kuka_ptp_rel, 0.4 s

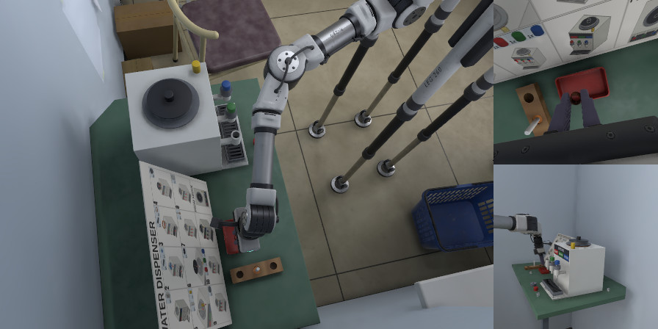R joints -9 86 -104 59 -98 74 -100, 791 398 70, 20 -3 -98, -13 -99 1, 17. Torso joints 685. Base. Camera 868 558 1121, -15 -32 -94, -95 30 5

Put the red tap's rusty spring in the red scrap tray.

PTP_REL {A1 1.48, A2 -0.03, A3 -0.36, A4 1.50, A5 -0.43, A6 -0.53, A7 0.44}
GRIP(9.8)
